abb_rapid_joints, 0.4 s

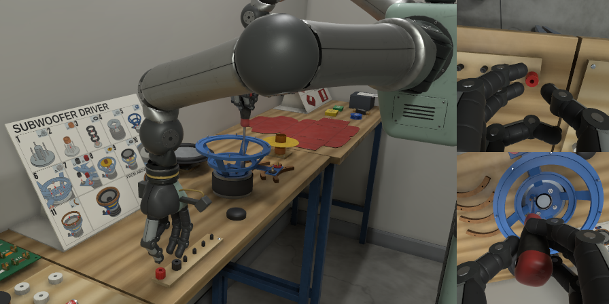R joints 123 14 -111 103 -70 25 99, 504 -26 1109, 6 1 -100, 20 98 2, 26, tips 0 -22 145, 23 2 141, 0 21 145, -23 4 144. L joints 110 75 -126 106 -73 0 29, 431 465 922, -1 0 -100, 1 100 0, 18, tips 0 18 145, 23 -15 147, 0 -17 146, -23 20 108. Torso joints 784. Base. Camera -15 1076 1380, 43 -84 -32, -88 -47 3
T_ROB_R: MoveAbsJ [123.3,13.8,-111.4,102.6,-69.7,25.0,99.4], vmax, fine, tool0;
T_ROB_R: g_MoveTo 26.2;
T_ROB_R: Set_thumb [0.0,-22.5,144.8];
T_ROB_R: Set_index [23.0,2.4,140.9];
T_ROB_R: Set_middle [0.0,21.5,145.4];
T_ROB_R: Set_ring [-23.0,4.2,144.0];
T_ROB_L: MoveAbsJ [109.6,75.3,-125.8,106.1,-73.1,0.1,28.5], vmax, fine, tool0;
T_ROB_L: g_MoveTo 17.7;
T_ROB_L: Set_thumb [0.0,18.0,145.2];
T_ROB_L: Set_index [23.0,-14.8,146.6];
T_ROB_L: Set_middle [0.0,-17.4,146.4];
T_ROB_L: Set_ring [-23.0,20.5,108.2];
Set_torso [784.4];
Set_base [0.0,0.0,0.0];

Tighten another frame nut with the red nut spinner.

T_ROB_R: MoveAbsJ [123.9,10.6,-112.1,99.9,-71.9,27.6,150.6], vmax, fine, tool0;
T_ROB_R: g_MoveTo 11.3;
T_ROB_R: Set_thumb [0.0,-13.3,142.0];
T_ROB_R: Set_index [23.0,3.5,141.4];
T_ROB_R: Set_middle [0.0,11.3,142.3];
T_ROB_R: Set_ring [-23.0,1.3,142.7];
T_ROB_L: MoveAbsJ [109.6,75.3,-125.8,106.1,-73.2,0.1,28.6], vmax, fine, tool0;
T_ROB_L: g_MoveTo 17.6;
T_ROB_L: Set_thumb [0.0,18.1,145.1];
T_ROB_L: Set_index [23.0,-14.5,146.5];
T_ROB_L: Set_middle [0.0,-17.5,146.3];
T_ROB_L: Set_ring [-23.0,20.3,107.9];
Set_base [0.1,-0.1,0.0];
